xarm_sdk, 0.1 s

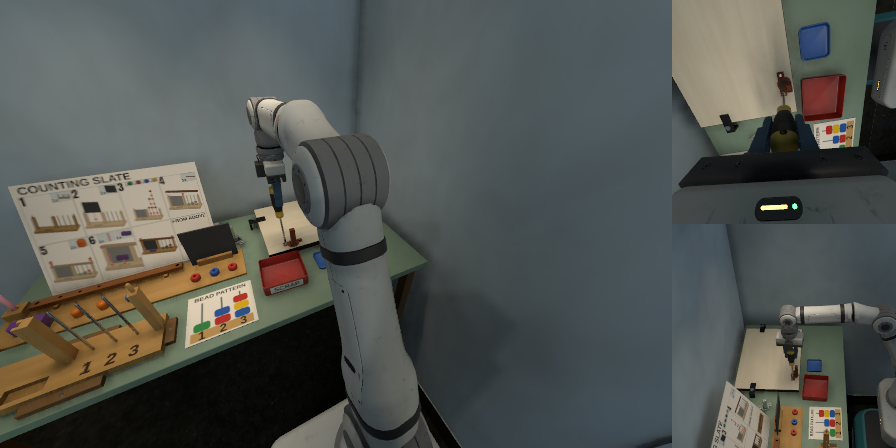R 592 24 199, -2 2 -100, -100 8 2, 31. Base. Camera 3 113 515, 74 -34 -58, -42 -91 0
arm.set_servo_cartesian([591.9, 24.0, 198.8, 179.0, 1.0, -94.4])
arm.set_gripper_position(243)
base.move(0.0, 0.0, 0.0)

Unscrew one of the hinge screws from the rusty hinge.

arm.set_servo_cartesian([592.0, 24.5, 194.6, 179.8, 1.1, -65.1])
arm.set_gripper_position(4)
base.move(0.1, 0.0, 0.0)
